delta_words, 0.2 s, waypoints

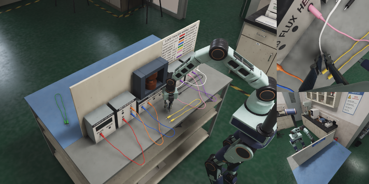R 210 1256 1108, 0 100 0, 99 0 14, 10. Base. Camera 2096, 0 70 71, 100 0 0

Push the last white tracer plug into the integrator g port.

R right 1 up 11 cw 1 close 10 B500500500
